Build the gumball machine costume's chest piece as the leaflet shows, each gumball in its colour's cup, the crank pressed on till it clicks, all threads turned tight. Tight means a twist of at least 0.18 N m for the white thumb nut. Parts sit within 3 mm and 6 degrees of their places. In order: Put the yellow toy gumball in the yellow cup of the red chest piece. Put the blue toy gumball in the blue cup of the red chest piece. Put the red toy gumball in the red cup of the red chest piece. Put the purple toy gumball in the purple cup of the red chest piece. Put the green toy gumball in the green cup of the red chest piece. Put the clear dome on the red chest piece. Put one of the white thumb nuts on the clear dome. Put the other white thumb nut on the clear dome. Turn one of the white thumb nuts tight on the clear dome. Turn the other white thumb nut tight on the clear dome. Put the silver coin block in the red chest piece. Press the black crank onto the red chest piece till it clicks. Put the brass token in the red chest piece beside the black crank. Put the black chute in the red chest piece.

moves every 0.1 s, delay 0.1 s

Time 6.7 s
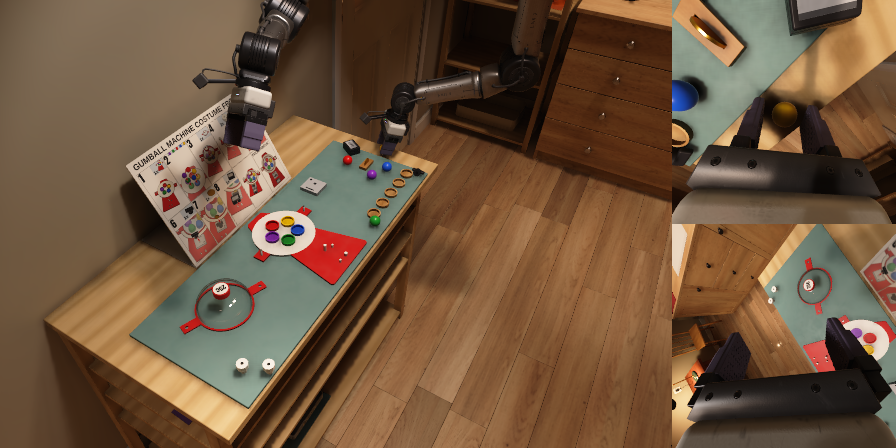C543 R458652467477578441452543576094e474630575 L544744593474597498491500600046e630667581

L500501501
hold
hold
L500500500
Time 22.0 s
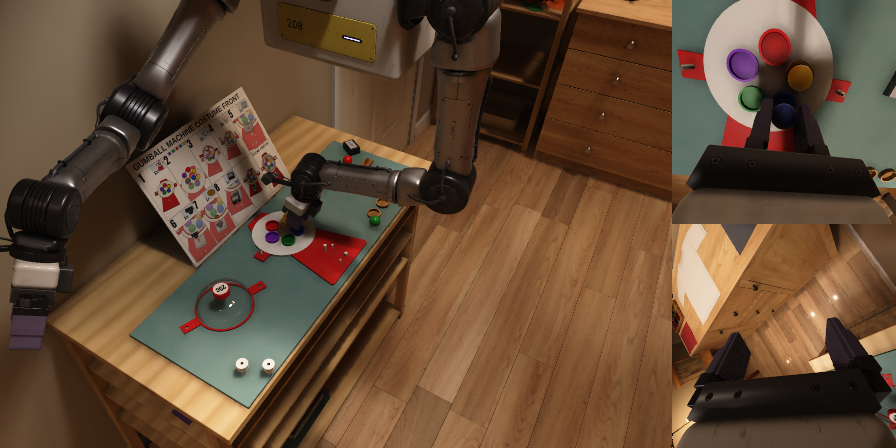C543 R394657360478578441452543576094e410635467 L480734500478596514552500585029e564672463

L500500500
hold
hold
L500502500
L500505500
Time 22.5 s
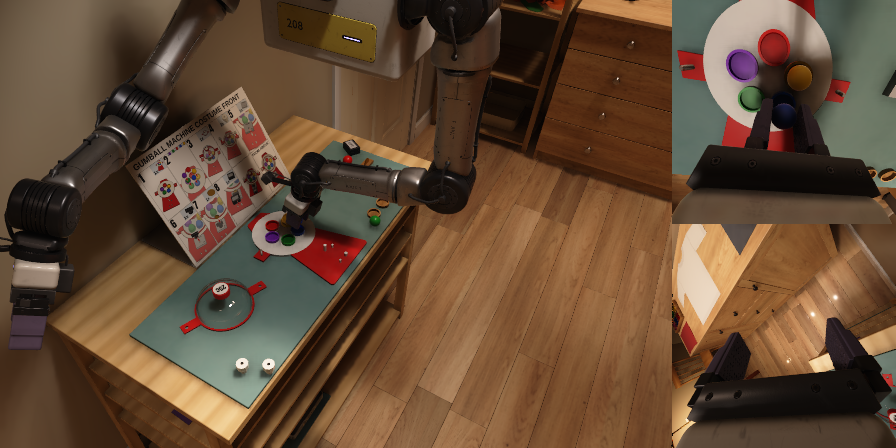C543 R394657360478578441452543576094e410635467 L480734500478596514552500585029e564672463

L500509500
L500511500
L500511500
L500509500
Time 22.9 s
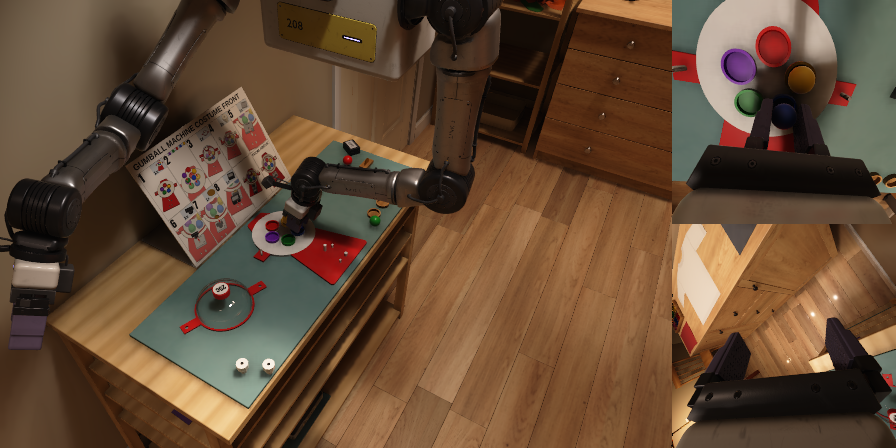C543 R394657360478578441452543576094e410635467 L480738500478596514552500585029e563672464

L501507500
L501504500
L501502500500500499500
L500501500
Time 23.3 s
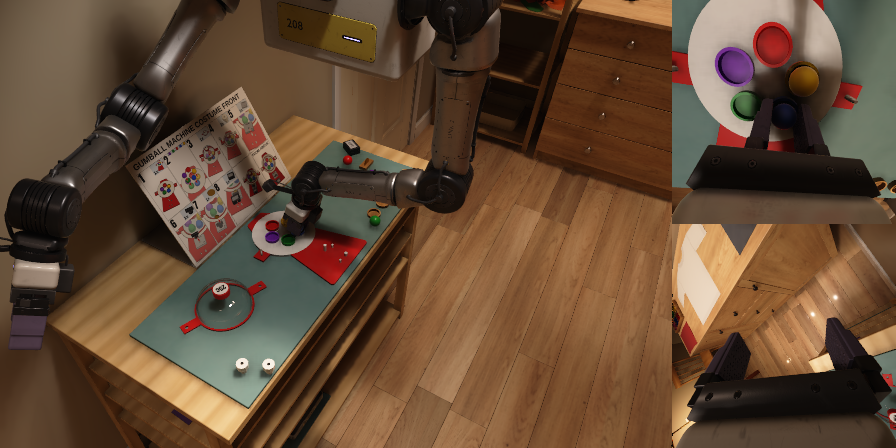C543 R394657360478578441452543576094e410635467 L480741501478597514552500585029e563672464

hold
hold
L500500500500500500510
L500500500500500500507
hold
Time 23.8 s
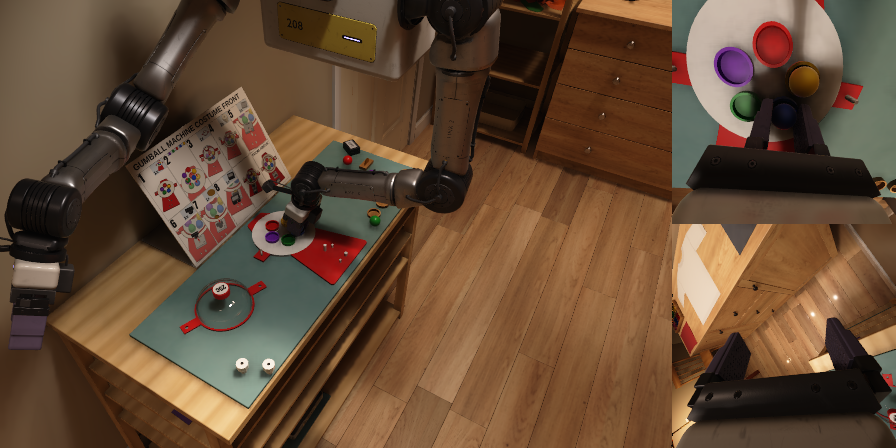C543 R394657360478578441452543576094e410635467 L480741500478597514552499585029e563672464

hold
hold
hold
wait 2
L501493499
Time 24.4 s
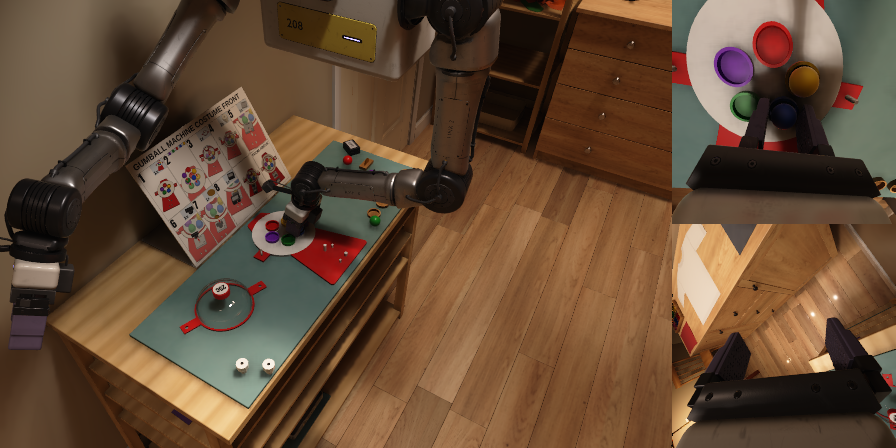C543 R394657360478578441452543576094e410635467 L480741500478597514552499585036e563672464

L503486500
L507479507500502500500
L512475517500504501500
L516475531500508501500
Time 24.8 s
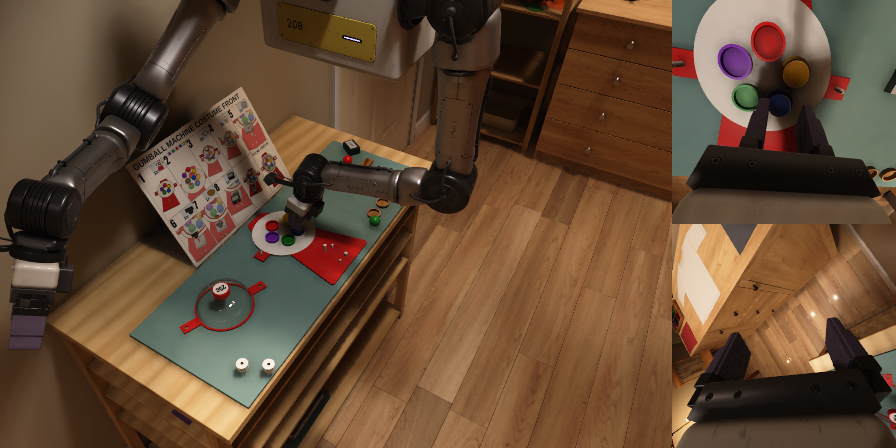C543 R394657359478578441452544576094e410635467 L483732503478597514554500584036e567672464

L521480542500511501510
L522486551500512501500
L524490553501513501500
L524494554501513500500e503499519
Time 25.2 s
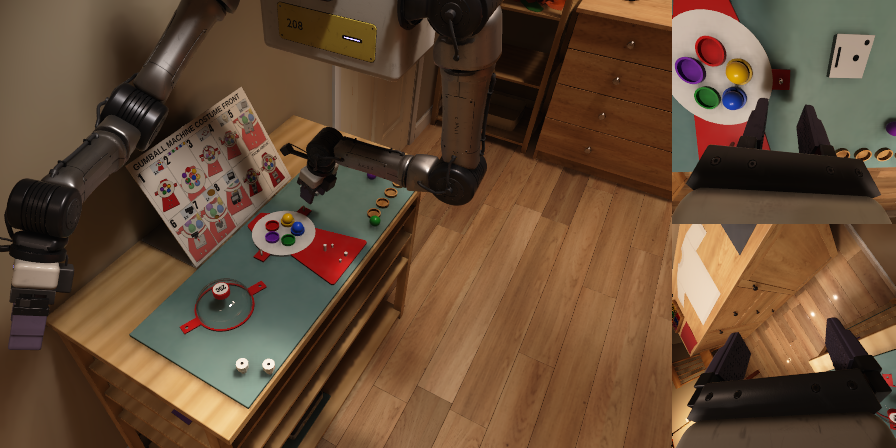C543 R394657360478578441452543576094e410635467 L493726523480596518568500574046e571671471

L525497554501513500500
L524499554500513500500
L524501555500513500500
L524505554500513499500
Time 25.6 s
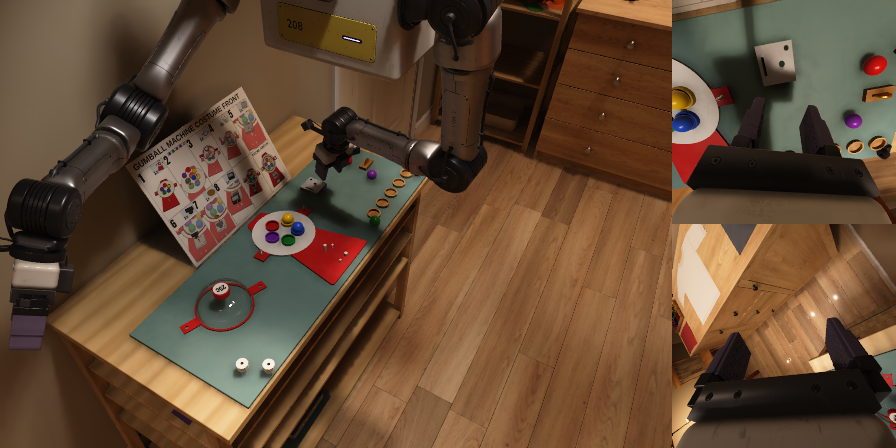C543 R394657360478578441452543576094e410635467 L503725546483596522580500559046e571670481

L524508552500513499500
L523511550499513500500
L522512546499512500500
L516509535500509500500e490494520
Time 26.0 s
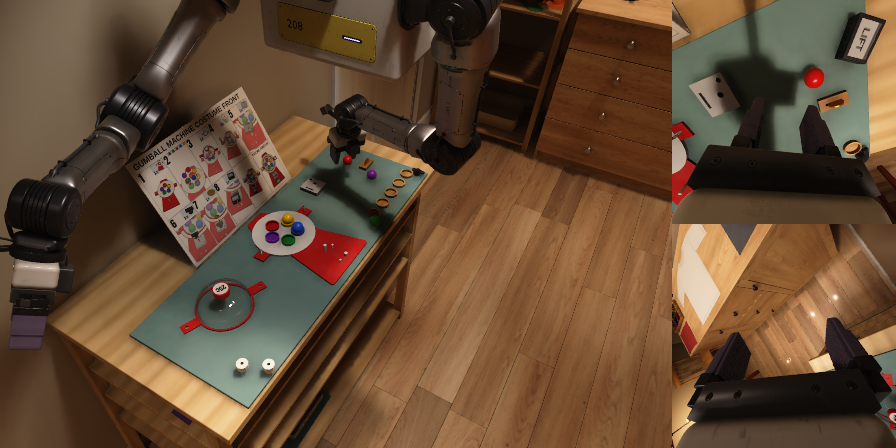C543 R394657360478578441452543576094e410635467 L513730567488597523590501543046e569667494

L511506522500505500500e492496512
L505504510e496498506
L502501504500501499500
hold
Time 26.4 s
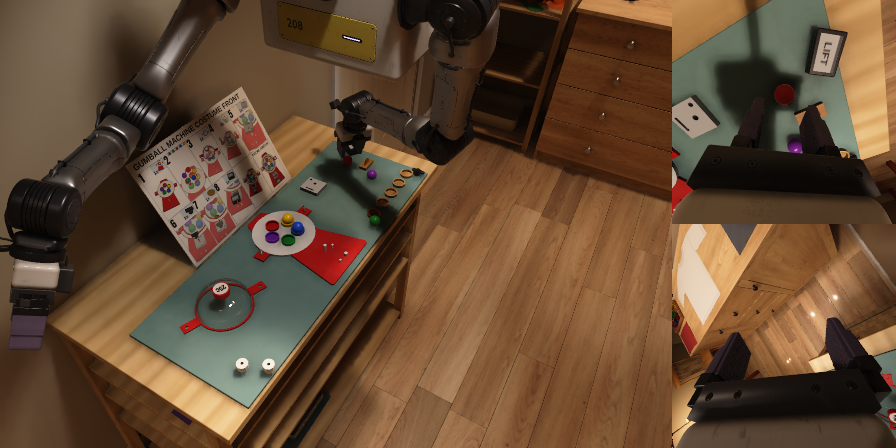C543 R394657360478578441452543576094e410635467 L516731573490597524592500539046e566666497

hold
hold
hold
L499504500
L499509502
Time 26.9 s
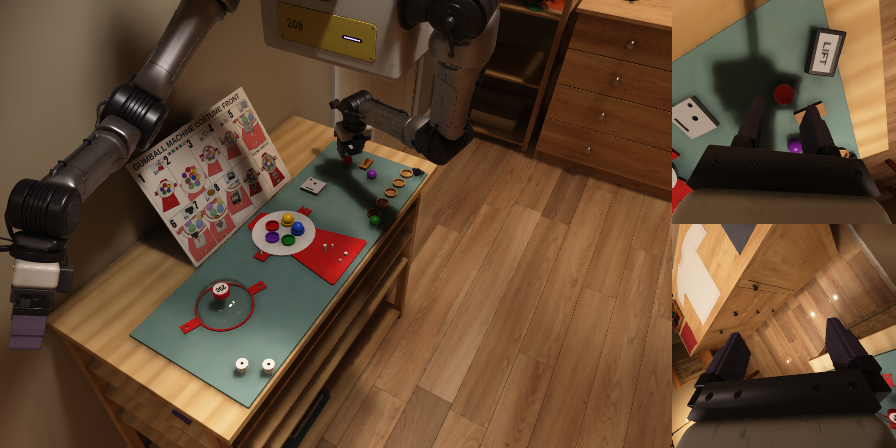C543 R394657360478578441452544576094e410635467 L516732573490597524592500539046e566666497

L498515503
L498519505
L497519505
L498517504500500500479
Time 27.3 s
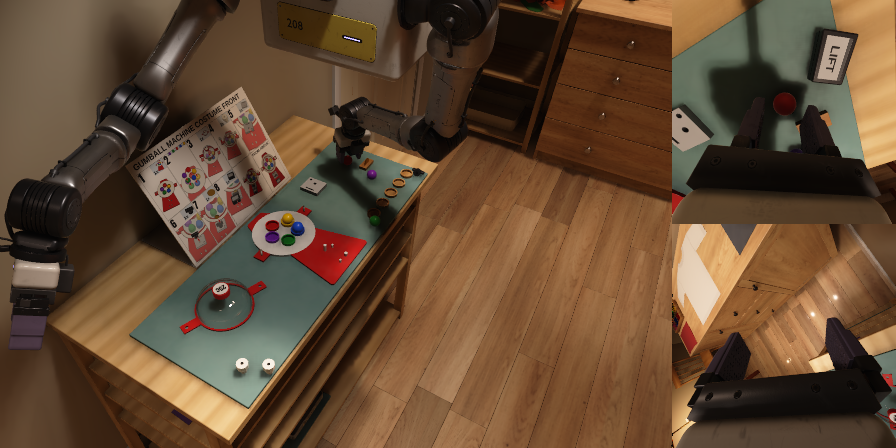C543 R394657360478578441452543576094e410635467 L515739575490597524592500539046e562666500

L499511503
L500506502
L500502501
hold
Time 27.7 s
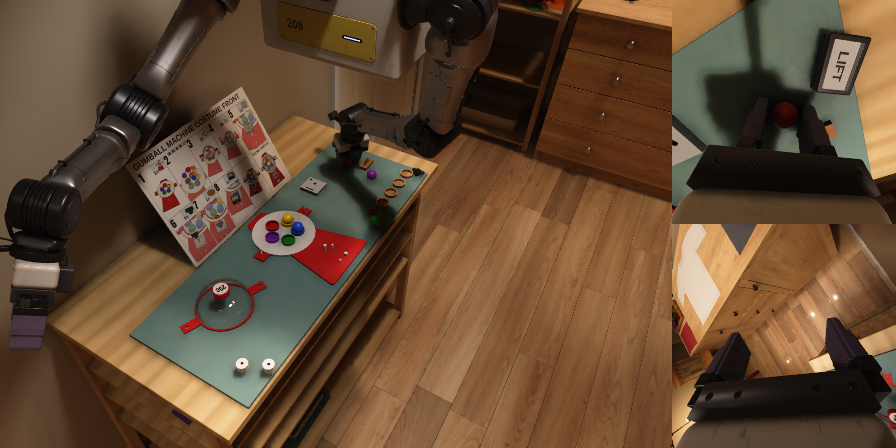C543 R394657360478578441452543576094e410635467 L515743576490597524592500539030e560665502

hold
hold
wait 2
L498495497501499500500
L494489492501496500500
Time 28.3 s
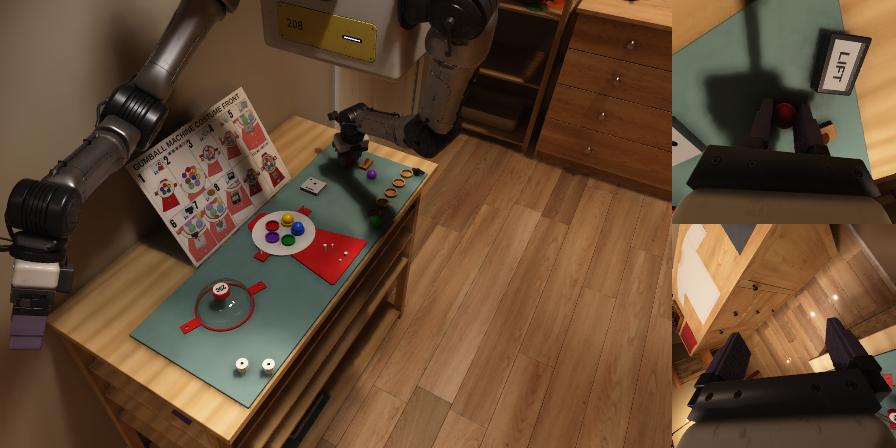C543 R394657360478578441452543576094e410635467 L515742575490597524592500539029e561665501

L487483482501491500500
L480479472501486499500
L472477462502481499500
L468479456502478499500e508507478
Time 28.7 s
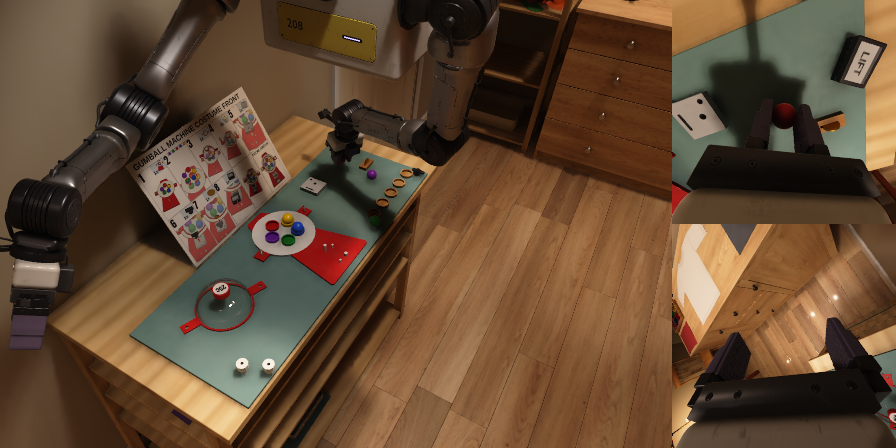C543 R394657360478578441452544576094e410635467 L506733565486596524583498556029e566667495

L466483453502476499500
L465487451502476499500
L465491451502476499500
L465495451501475499500
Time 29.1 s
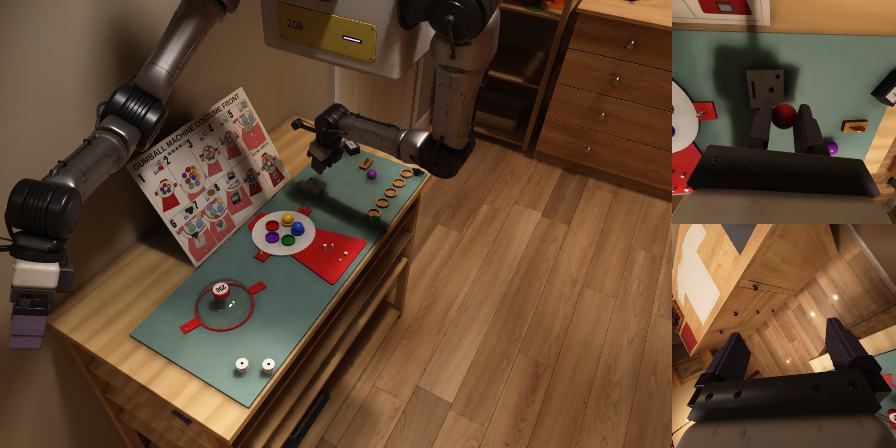C543 R394657360478578441452544576094e410635467 L492727544480596522559494581029e567669488

L465499451500475499500
L465502450498475499500
L465506450497475499500e483502495
L466509451497475499500
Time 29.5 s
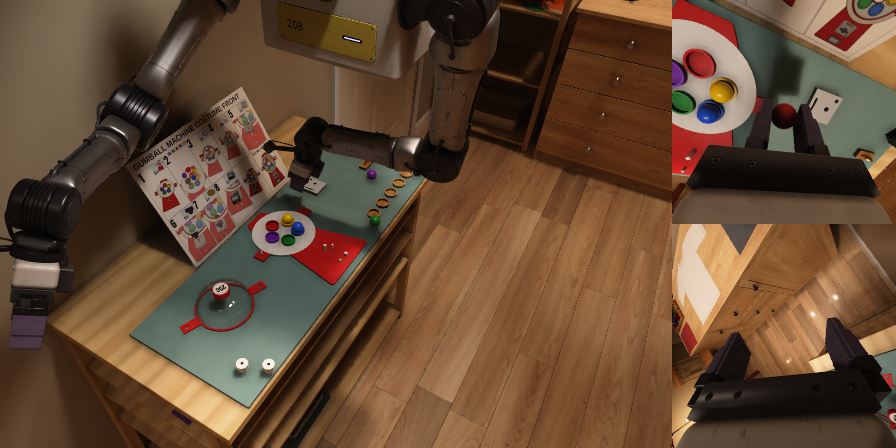C543 R394657360478578441452544576094e410635467 L477728524476596512526495597029e562670486

L468512453496477500500
L471514459496479500500
L479512470497485500500
L486508480498490501500
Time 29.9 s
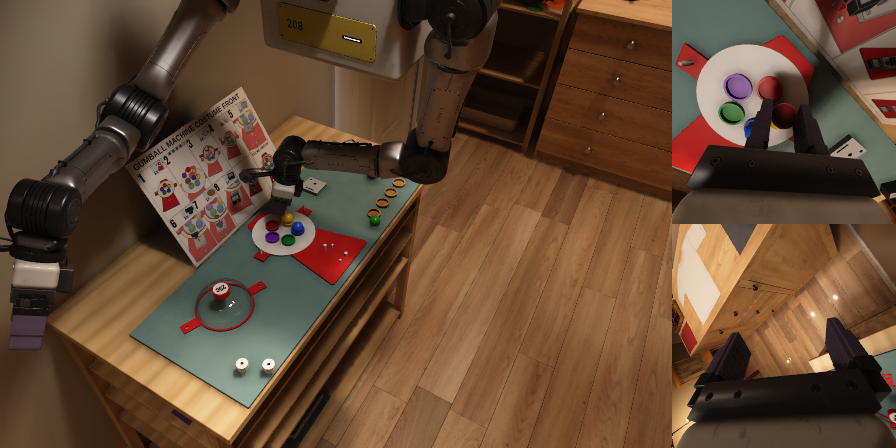C543 R394657360478578441452543576094e410635467 L465733507474597500496499600029e554670485

L494504490499495501500
hold
hold
hold
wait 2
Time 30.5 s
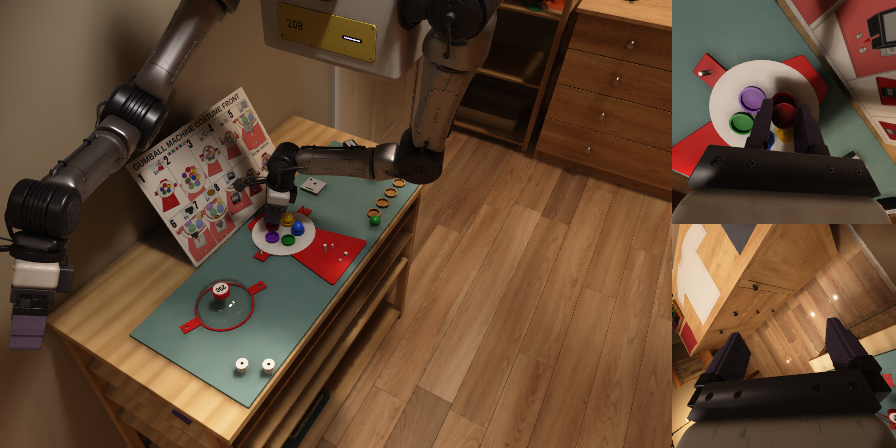C543 R394657360478578441452543576094e410635467 L463734504473596498492500600029e552670485

L501503501
L501505501500500499500
L500508501
L499511500
L500511500
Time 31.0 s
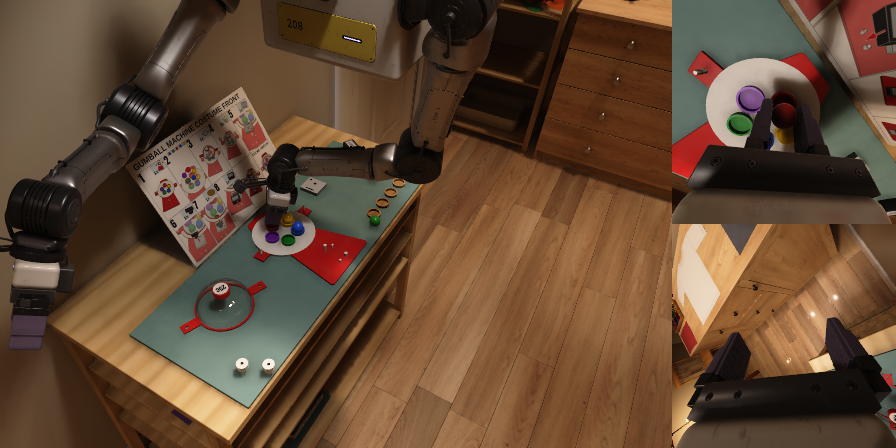C543 R394657360478578441452543576094e410635467 L463737504474597498492500600029e551670485

L501509500
L500507500
L500505500
hold
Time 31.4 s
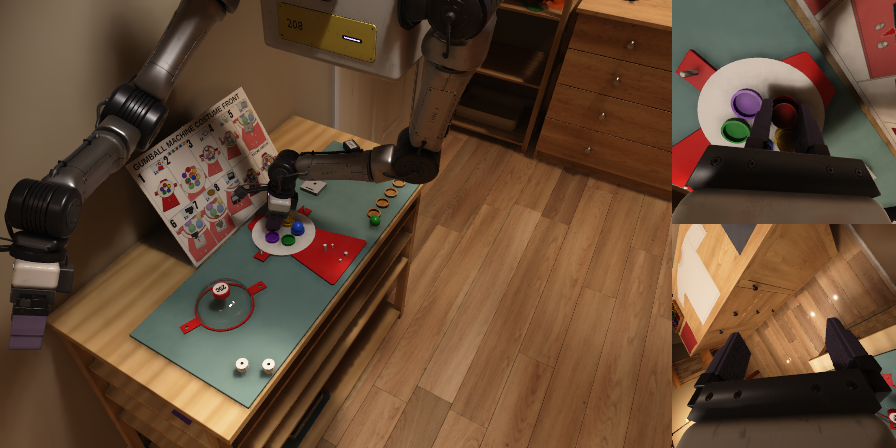C543 R394657360478578441452543576094e410635467 L463741504474597498492500600029e550670485

L500500500
hold
hold
L500500500500500499510
L500500500500500499507
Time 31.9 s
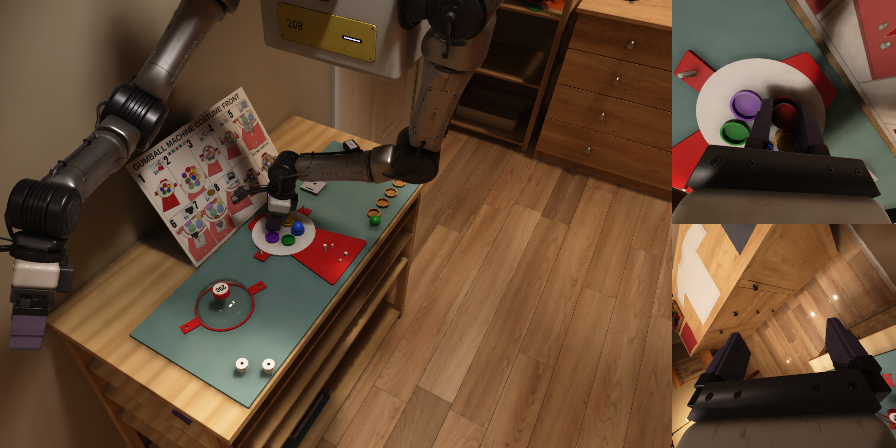C543 R394657360478578441452543576094e410635467 L464741504475597498492500600029e550670485

L499500500500500500500
L500500500
hold
hold
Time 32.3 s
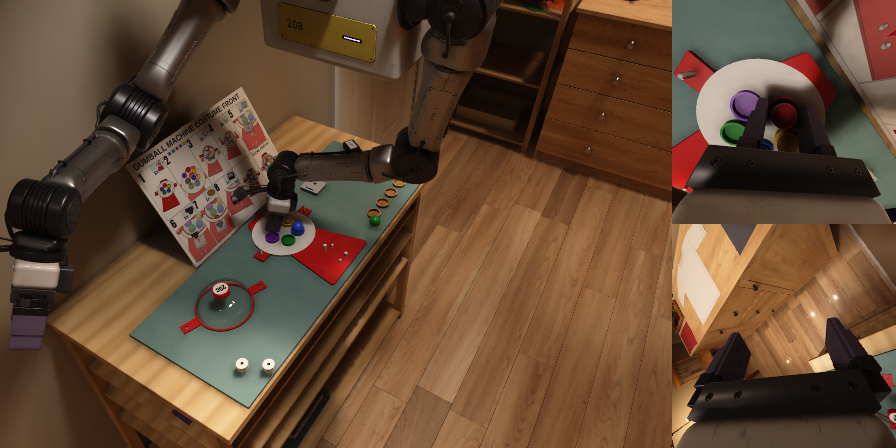C543 R394657360478578441452543576094e410635467 L463741504475597498492500600036e550670485

hold
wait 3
L502494500
L505487502500501500500
L514480509501505500500
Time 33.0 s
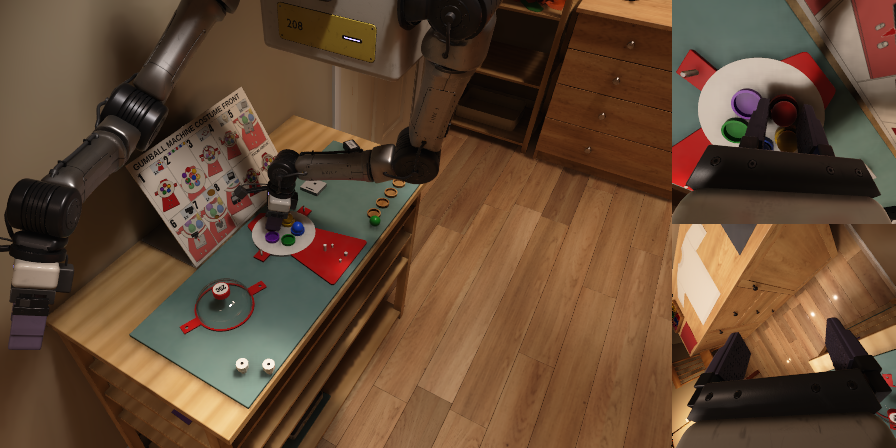C543 R394657360478578441452543576094e410635467 L464738505475597498492500600036e552670485

L523477516502511500500e525502495
L534479524503517500500e532501492
L541482531503522500510e534500491
L547486537504525500500
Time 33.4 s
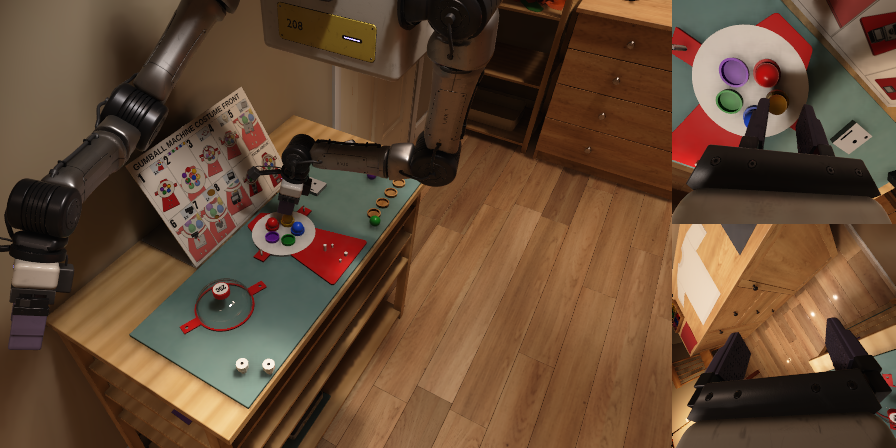C543 R394657359478578441452544576094e410635467 L477729514475597507515497599036e564671483

L548490538503526501500
L549494537502526501500
L549496537501526501500
L549499537500526500500
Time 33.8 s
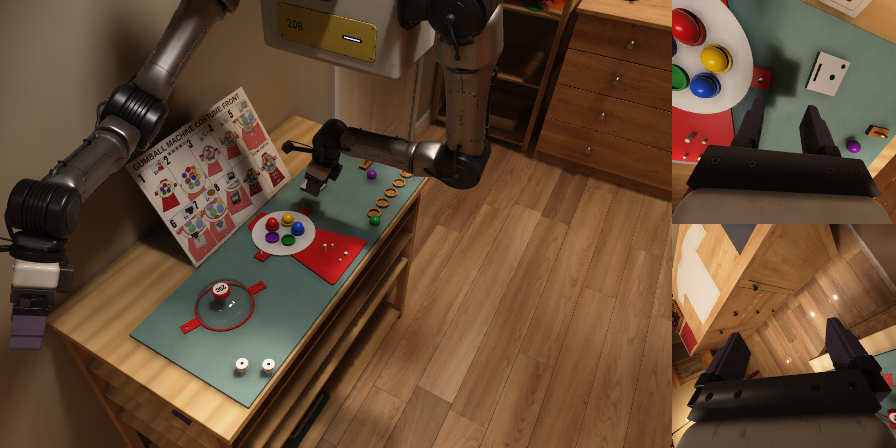C543 R394657360478578441452543576094e410635467 L498726529479596519550494586046e577669480

L549502537499526500500
L549505537498525501500e513497497
L548507536498525501500
L546510533498524501500
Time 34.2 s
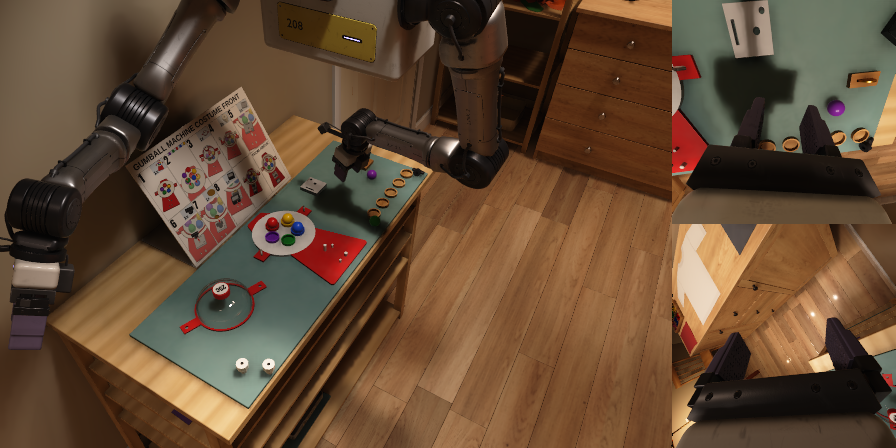C543 R394657360478578441452543576094e410635467 L519728545486596523578497562046e583668479

L543511531498522501500
L533509524499517501500
L521506516499511501500
L509503507500506501500
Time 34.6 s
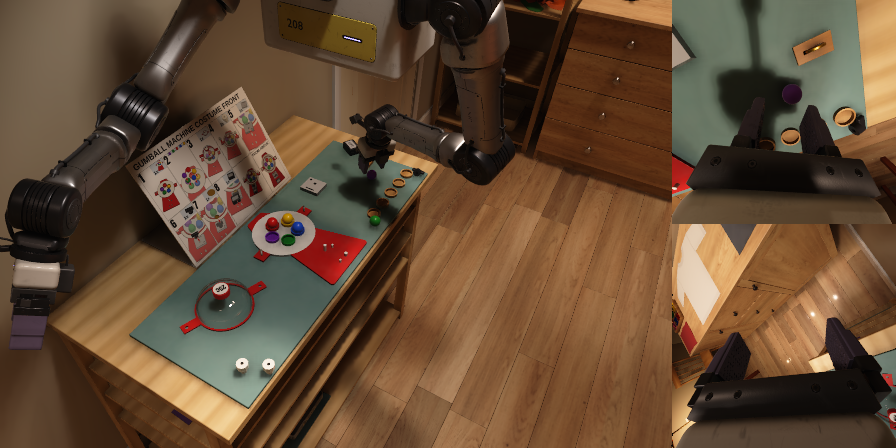C543 R394657360478578441452543576094e410635467 L533732555490597523592500540046e585667481

L503500503500502500500
L500500499
hold
hold
L499504501
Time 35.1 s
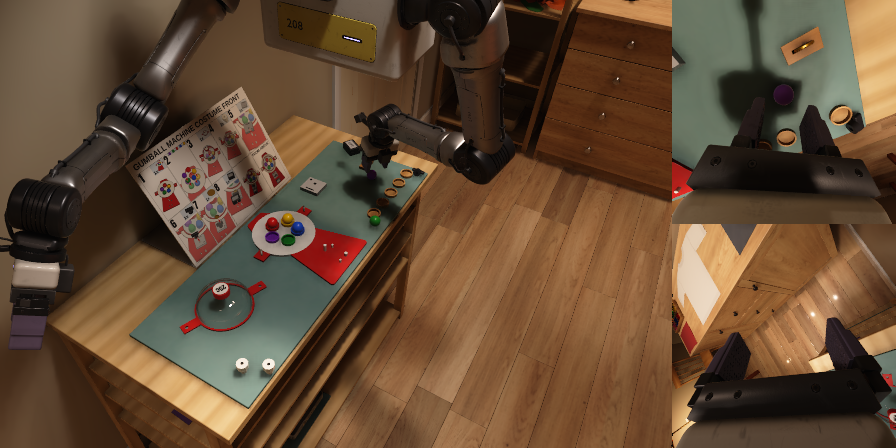C543 R394657360478578441452543576094e410635467 L534732555490597524592500538046e585667481

L499509502
L498515503
L498519504
L498519504501500500500
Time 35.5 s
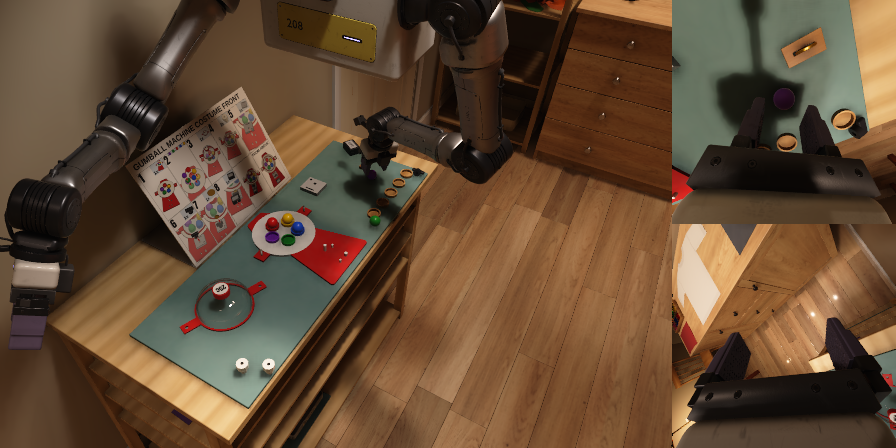C543 R394657360478578441452543576094e410635467 L533736556490597524592500539046e583667483

L498516504501500500479
L499511502
L499506502
hold
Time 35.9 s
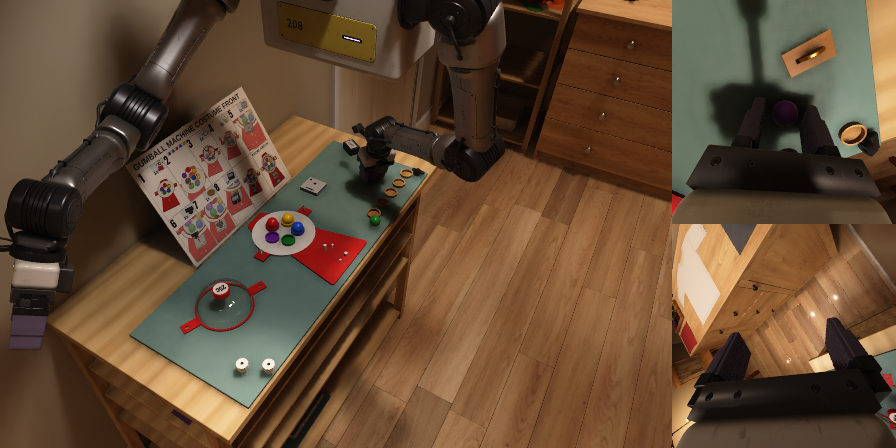C543 R394657360478578441452543576094e410635467 L533742558490597524592499539036e581668484

hold
hold
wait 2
L497495497
L492490493500500501500
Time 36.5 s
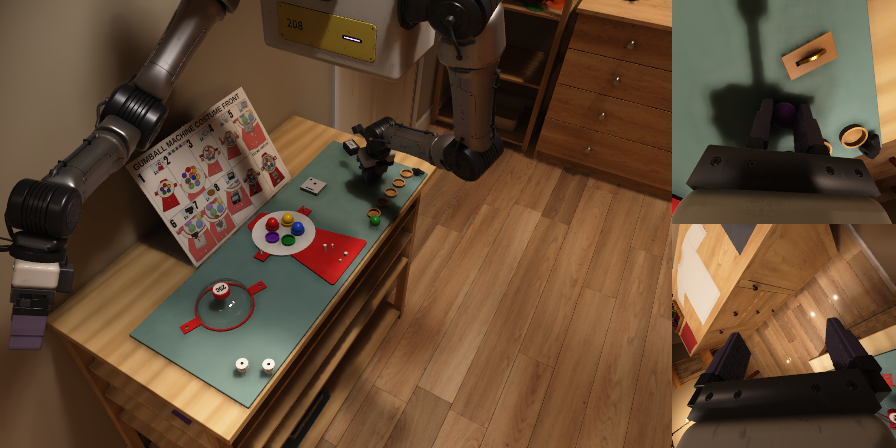C543 R394657360478578441452543576094e410635467 L532742558490597524592499539029e581668484

L482484483e497504484
L472480474500500502500e493506478
L462480465500500503500
L458482461500499503500
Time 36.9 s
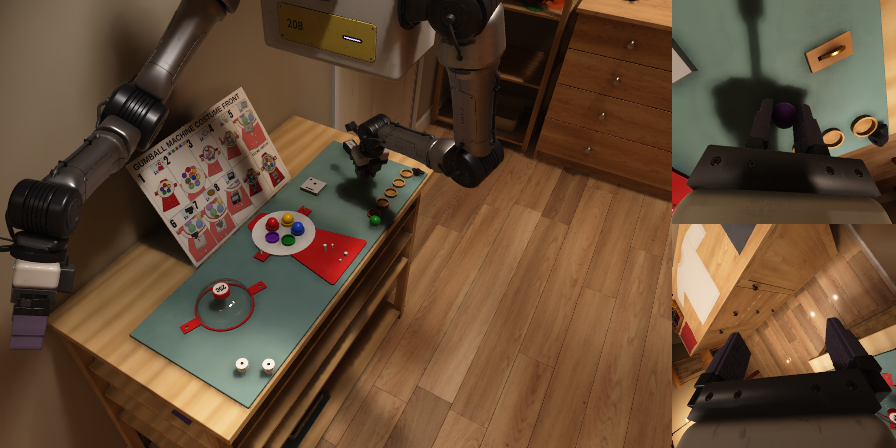C543 R394657360478578441452544576094e410635467 L523735550488596524592502539029e578670476

L455486458500499505500
L453489457499499506500
L453492456498499506500
L453494457497499505500e474503475
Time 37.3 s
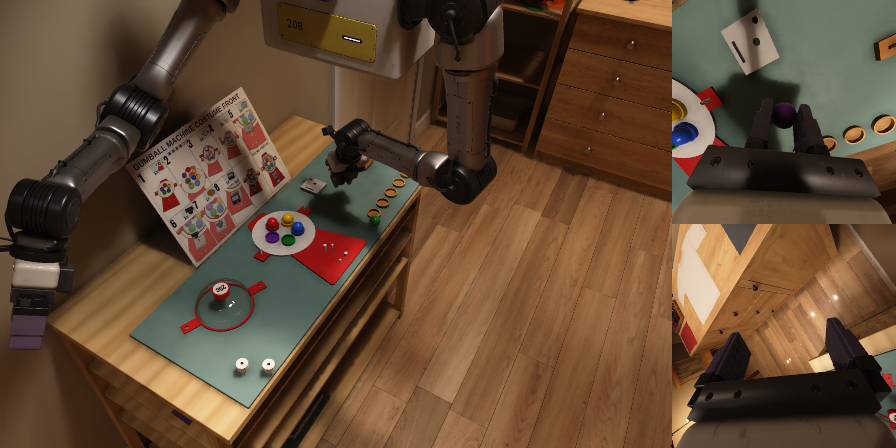C543 R394657359478578441452544576094e410635467 L504729532481595524591508540029e571672465

L454498457495499502500
L454501456493499500500
L455505457492500496500
L457508456491500492500
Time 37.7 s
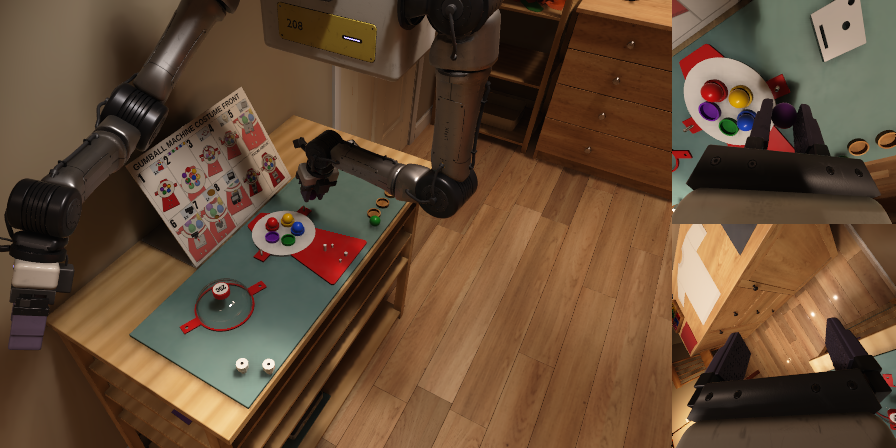C543 R394657360478578441452543576094e410635467 L485729514479596516591513540029e557672457

L458510457491500489500
L463511461491500487500
L472509470493500489500
L482506481495500492500
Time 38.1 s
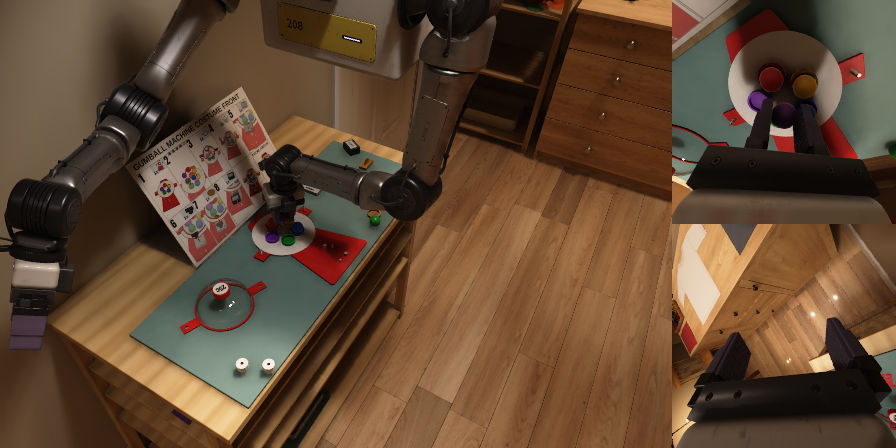C543 R394657359478578441452543576094e410635467 L468733497495600503592503539029e538670455

L492503491497500496500
L497501497
hold
hold
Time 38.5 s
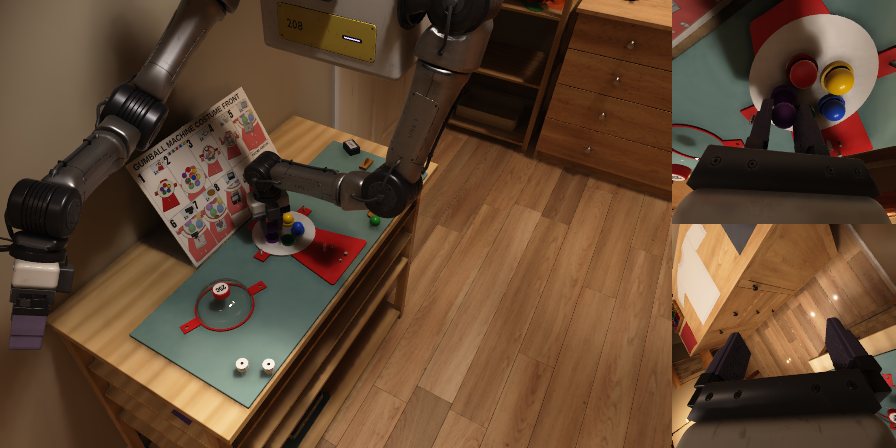C543 R394657360478578441452543576094e410635467 L464734493500600500592500538029e534669456

hold
L501502500
L501505500
L500509499500499500500
L500510499
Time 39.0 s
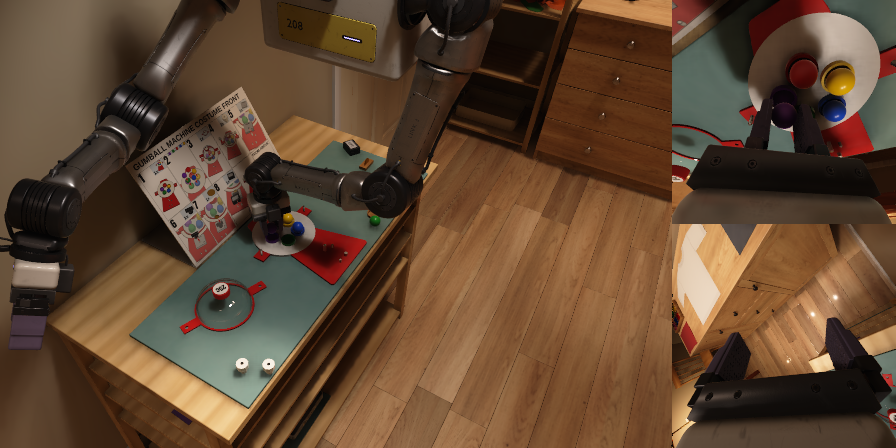C543 R394657360478578441452543576094e410635467 L465736493500600500592500539029e534669456

L500510500
L500509500
L500507500
L500504500
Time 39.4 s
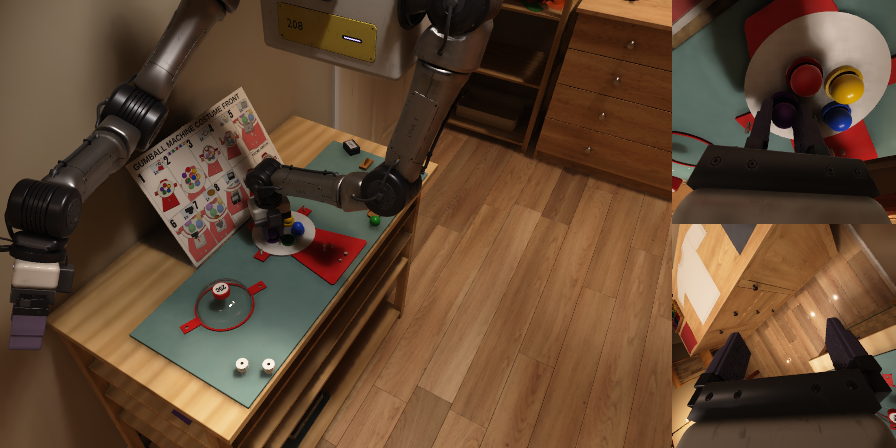C543 R394657360478578441452543576094e410635467 L464740493500600500592500539029e534669457

L500502500
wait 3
L500500500500500500510
L500500500500500500507
hold
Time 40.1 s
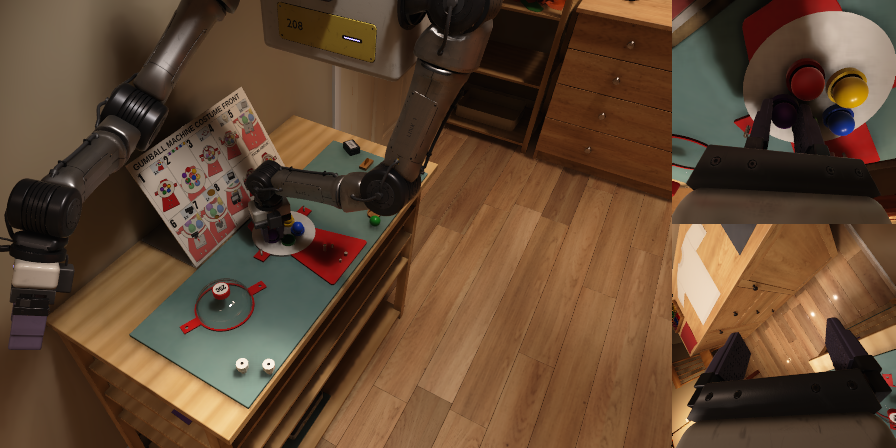C543 R394657360478578441452543576094e410635467 L465741493500600500592500539029e534669457

hold
hold
hold
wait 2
L501494500
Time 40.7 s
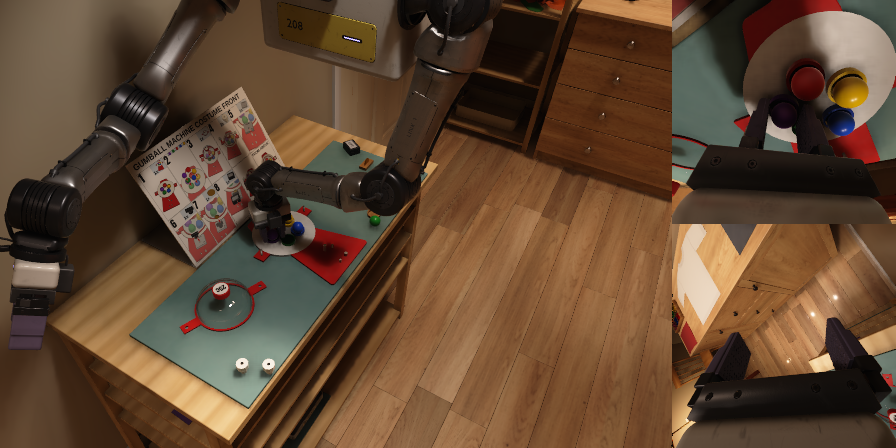C543 R394657360478578441452543576094e410635467 L465741493500600500592500539036e534669457

L504487501501500501500
L513480503503498505500
L525477505505497510500
L539479508507495513500
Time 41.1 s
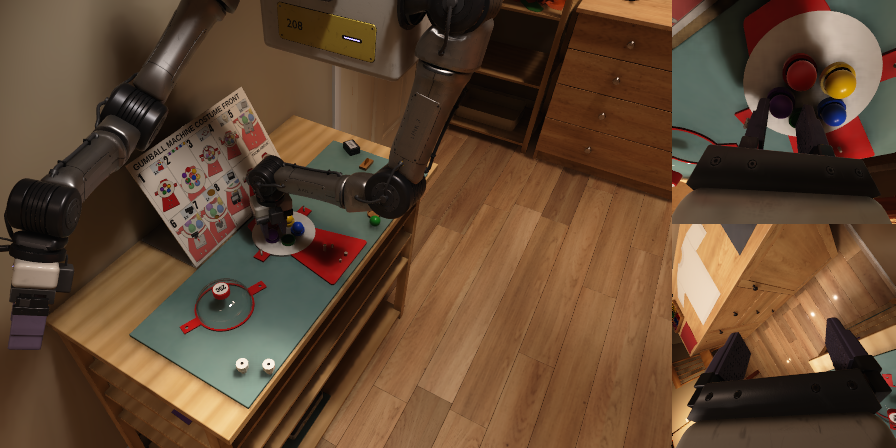C543 R394657360478578441452543576094e410635467 L468734494495600503591504541036e543671453

L549482511508494514510
L554486512508493511500e567497489
L557490512508493507500
L558495512507493502500
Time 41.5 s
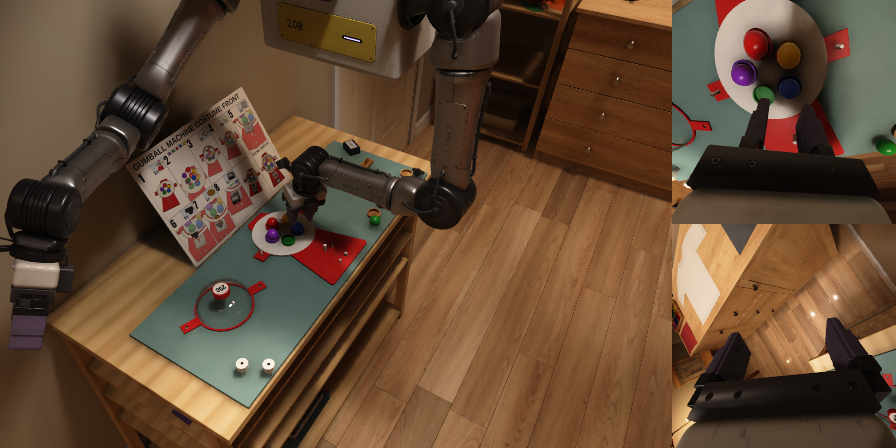C543 R394657360478578441452544576094e410635467 L488727498477597512586514550036e570670449

L560499512506494498500
L559503512505494495500
L558506511504494494500
L556509510503494494500
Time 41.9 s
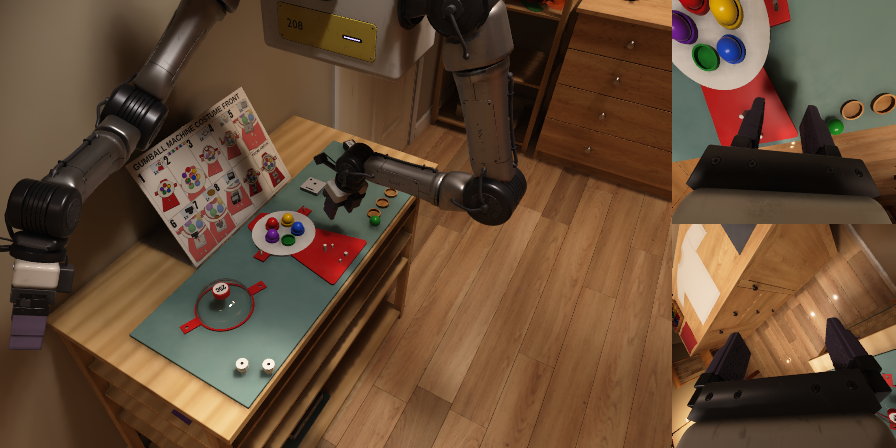C543 R394657360478578441452544576094e410635467 L513727502479596518581507558046e591665449

L551511509503494496500
L539510507502496497500
L526507505501497498500
L512503502
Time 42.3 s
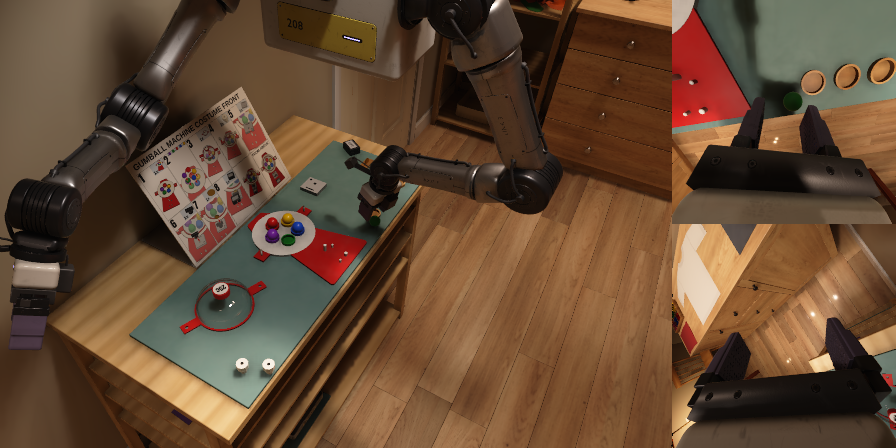C543 R394657360478578441452544576094e410635467 L532731506483597520577500564046e603659451

hold
hold
hold
hold
L499504501
